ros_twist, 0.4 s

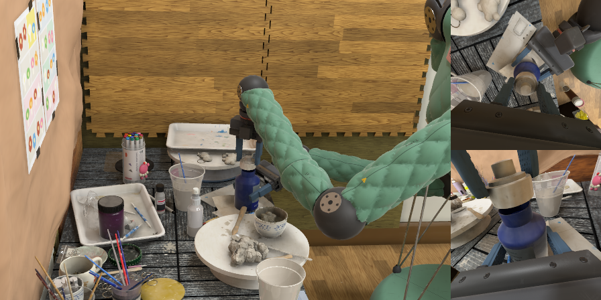R 634 -211 504, 84 44 -30, 47 -88 0, 72. L 630 -216 608, 1 0 -100, -87 50 -1, 46. Camera 899 1420 1365, -11 -91 -41, -99 10 4

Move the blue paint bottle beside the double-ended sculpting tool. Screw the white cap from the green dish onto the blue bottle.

right_twist: {linear: {x: 0.000, y: 0.000, z: 0.001}, angular: {x: 0.01, y: 0.00, z: 0.00}}
right_gripper: {position: 0.062}
left_twist: {linear: {x: 0.000, y: 0.002, z: -0.003}, angular: {x: 0.00, y: 0.00, z: 0.00}}
left_gripper: {position: 0.037}
